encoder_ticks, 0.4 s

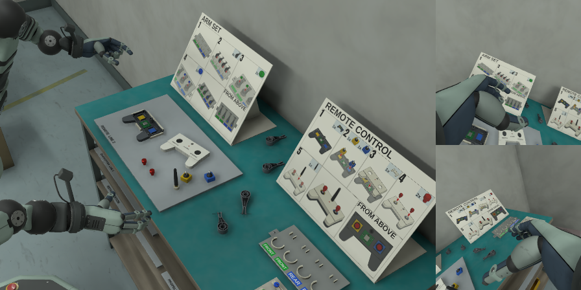R joints 144 57 45 134 28 28 34, 512 -129 262, 41 82 -40, 86 -50 -13, 81, tips 13 -10 103, 18 89 104, 3 90 105, -11 90 102. L joints 152 -12 -81 144 -83 22 44, 430 366 340, 84 -43 -33, -44 -90 6, 36, tips 13 -6 104, 13 -72 105, 5 -37 63, -9 -34 56. Torso joints 686. Base. Camera 715 -875 1099, -1 75 -66, 100 1 0
3686,2702,2564,3575,2369,2369,2437,81,13,-10,103,18,89,104,3,90,105,-11,90,102,3779,1909,1121,3688,1102,2299,2552,36,13,-6,104,13,-72,105,5,-37,63,-9,-34,56,686,0,0,2048

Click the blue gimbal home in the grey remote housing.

3685,2702,2564,3574,2369,2368,2436,81,13,-10,103,18,89,104,3,90,105,-11,90,102,3748,2006,1391,3614,1231,2437,2468,27,13,-12,104,13,-66,105,5,-37,63,-9,-34,56,686,0,0,2048
